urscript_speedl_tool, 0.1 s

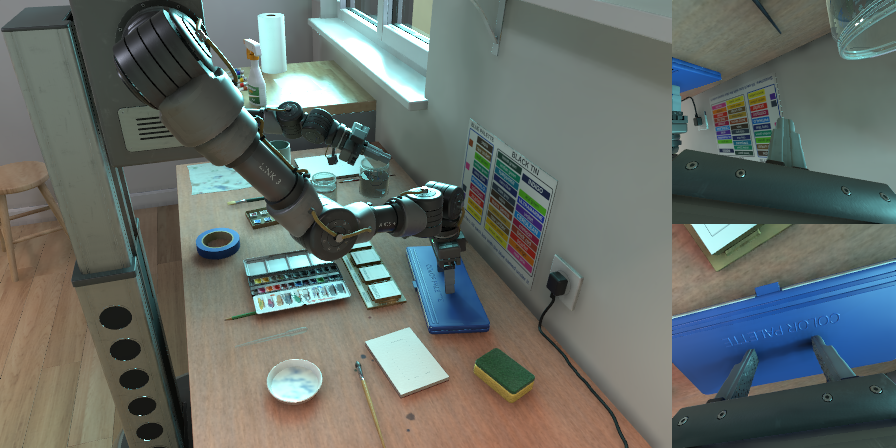R 252 751 966, 14 99 1, -5 0 100, 70. L 136 617 1327, 91 39 -17, 32 -37 87, 0. Base. Camera 786, 0 53 85, 100 0 0

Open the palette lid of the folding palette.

speedl(in_tool([0.033, 0.001, -0.086, 0.01, -0.15, 0.00]), a=5) # right
rq_move(162) # right
speedl(in_tool([0.000, 0.000, 0.000, 0.00, 0.00, 0.00]), a=5) # left
rq_move(255) # left
set_base([0.000, 0.000, 0.00])
